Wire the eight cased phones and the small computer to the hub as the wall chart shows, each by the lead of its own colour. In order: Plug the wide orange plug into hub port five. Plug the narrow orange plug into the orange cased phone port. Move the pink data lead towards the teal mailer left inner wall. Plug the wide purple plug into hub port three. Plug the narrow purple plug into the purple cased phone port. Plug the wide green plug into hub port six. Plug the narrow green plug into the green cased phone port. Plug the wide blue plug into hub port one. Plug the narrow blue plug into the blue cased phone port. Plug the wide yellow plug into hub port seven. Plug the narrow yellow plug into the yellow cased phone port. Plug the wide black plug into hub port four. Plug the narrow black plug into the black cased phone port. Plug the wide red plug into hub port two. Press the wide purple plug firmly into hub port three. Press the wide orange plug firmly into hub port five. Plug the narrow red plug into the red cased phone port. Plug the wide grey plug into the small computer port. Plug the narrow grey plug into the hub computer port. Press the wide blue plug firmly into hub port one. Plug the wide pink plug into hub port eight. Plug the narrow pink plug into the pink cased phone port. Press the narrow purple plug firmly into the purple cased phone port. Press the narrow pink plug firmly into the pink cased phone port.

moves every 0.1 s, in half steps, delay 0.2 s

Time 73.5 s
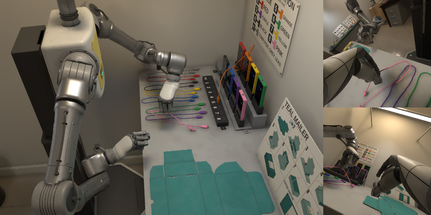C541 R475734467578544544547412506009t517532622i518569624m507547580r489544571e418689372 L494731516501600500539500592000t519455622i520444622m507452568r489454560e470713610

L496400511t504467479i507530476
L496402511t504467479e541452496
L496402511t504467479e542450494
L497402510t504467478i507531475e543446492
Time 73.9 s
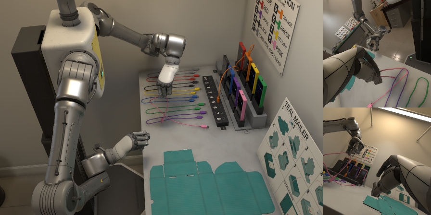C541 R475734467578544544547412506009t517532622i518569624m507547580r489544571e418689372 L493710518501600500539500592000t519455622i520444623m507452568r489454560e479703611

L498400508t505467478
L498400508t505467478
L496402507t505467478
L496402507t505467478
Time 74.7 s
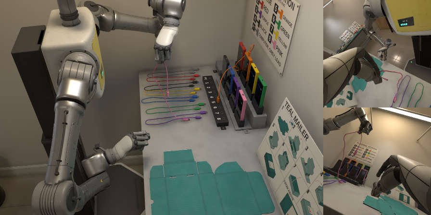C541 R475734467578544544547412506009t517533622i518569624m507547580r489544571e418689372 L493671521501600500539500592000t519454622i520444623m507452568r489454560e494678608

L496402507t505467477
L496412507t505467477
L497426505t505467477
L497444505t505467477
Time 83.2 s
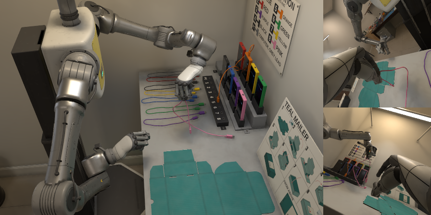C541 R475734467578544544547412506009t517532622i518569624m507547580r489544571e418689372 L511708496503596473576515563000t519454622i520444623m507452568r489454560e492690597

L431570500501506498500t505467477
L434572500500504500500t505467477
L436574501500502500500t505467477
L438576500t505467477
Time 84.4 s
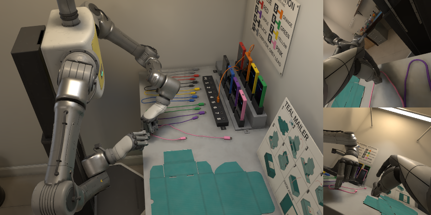C541 R475734467578545544547412506009t517532622i518569624m507547580r489544571e418689372 L477753495503597474580513559000t519454622i520444623m507452568r489454560e470717602

Lt505467477
Lt505467477
Lt504467478
Lt504471482i506528479m500500501r500500501
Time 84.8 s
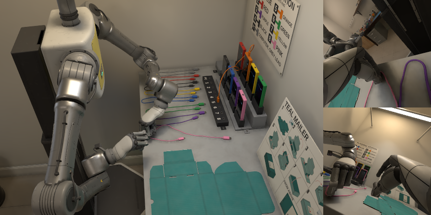C541 R475734467578544544547412506009t517532622i518569624m507547580r489544571e418689372 L475756495503597474580513559000t519454622i520444623m507452568r489454560e468718602

Lt501488492i503512491m500501505r500502505
Lt499506498i499494499m500501510r500503508
Lt498512500i498487501m500501506r500501506
Lt498513501i498485502m499500503r500501506
Lt499509501i499491502m499500502r500500504
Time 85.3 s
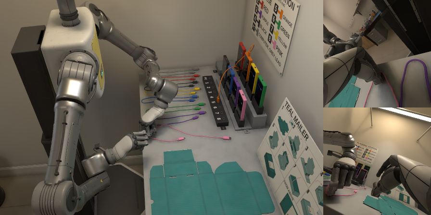C541 R475734467578544544547412506009t517532622i518569624m507547580r489544571e418689372 L475756495503597474580513559000t519457621i520442621m507453575r489456566e468718602

Lt499505501i500498500
Lt499503501i500501500
R502496505493496496500 Lm500500503
R508492511484490491500 Lt499503501
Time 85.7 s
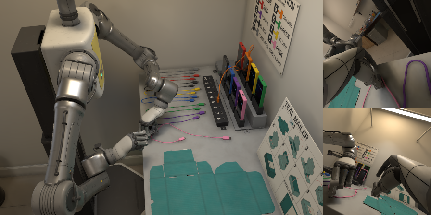C541 R475734467578544544547412506009t517532622i518569624m507547580r489544571e418689372 L475756495503597474580513559008t517466621i518430624m506453578r489456571e468718602

R513488518472482484500 Li500501500
R518486526462476479500 Lt499503502
R518486529457472474500
R519488531455470470500
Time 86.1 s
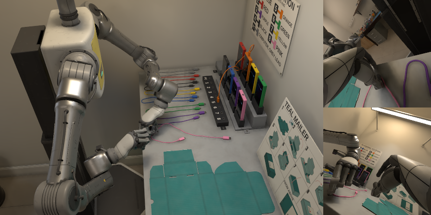C541 R477733470578545544538410523009t517532622i518569624m507547580r489544571e423685370 L475756495503597474580513559008t517467622i518431624m506454580r489456571e468718602

R519490531453470469500 L498494503
R521494532453472469500 L499482506
R520496534454472467500 L498470508493498505500
R517500535455472466500 L497462510484496512500t500499499
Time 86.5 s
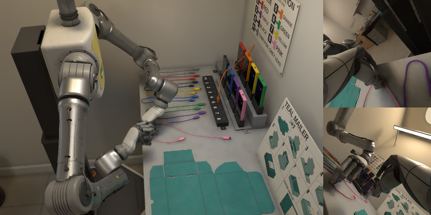C541 R481731475578543545515417553009t517532622i518569624m507547580r489544571e431681369 L475756496503597474580513559009t517467623i518431624m506454580r489456571e468718602

R518502538455472466500 L496464507472492521500t501498499
R520504539455474466500 L497470501459486528500e442534525
R521506540456474464500 L498472492452480528500
R520506541456472464500 L498468487447478525500
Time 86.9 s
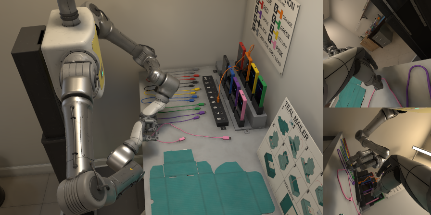C541 R486731484579538547480443580009t517532622i518569624m507547580r489544571e442677369 L475748496494592461575530559009t517468623i518431624m506454580r489456571e462720608

R519514543453474465500 L499458481445476524500
R519524547451476461500 L502444476447474521500
R520532550448478457500i500504501 L504432477453470519500r501498504
R497498501500500500500i499507501e502500501 L497498501500500500500
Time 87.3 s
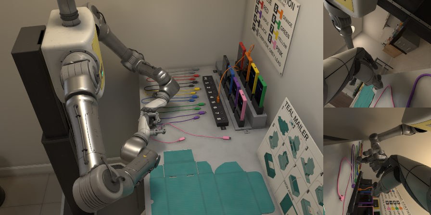C541 R492730491578533554453474584007t517533622i519564623m507547580r489544571e456672371 L474744495489567426556565551009t517467622i518431624m506454580r489460566e439732610

Lr501495510
Ri499506501 Lr500496506
Ri500499500 Lr499499502
hold
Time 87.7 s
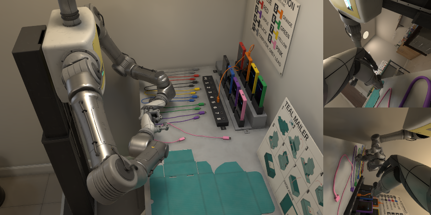C541 R492729492575534557448475582009t517533622i518569624m507547581r489544571e458670371 L474743494491559420553571546009t517467622i518431624m506454580r490457571e438733610

R500502504 L499498502r499499501
R499496497 L497496505
R499488490 L496494511
R499478481 L496494523
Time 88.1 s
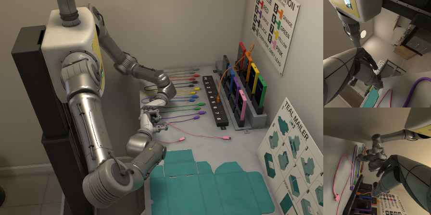C541 R492729492576533556449477583009t517533622i518568624m507547581r489544571e457671371 L474743495491561421554570548009t517467622i518431624m506454580r489457571e438732610

R499470474 L496494537
R500468472 L494492547r500500499
R499472477 L493492549
R496502507 L498498503
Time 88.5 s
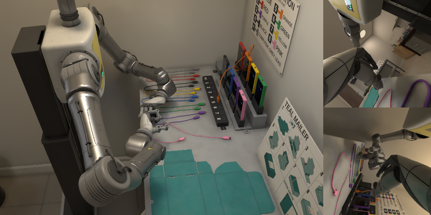C541 R492725487577533555450478583009t517533622i518568624m507547581r489544571e455662368 L473742500490562422554569549009t517467622i518431624m506454580r489456572e437731615

R496512519 L496496503498500499500
L499498502
hold
hold
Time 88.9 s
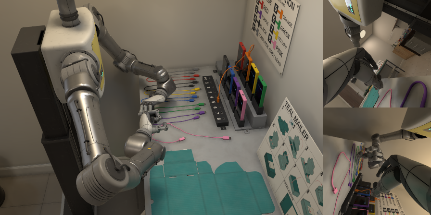C541 R492724487577533555450478583009t517533622i518568624m507547581r489544571e455663369 L473741500491562422554569548009t517467622i518431624m506454580r489456571e437731615

hold
B497494498
B492483496
B485469493
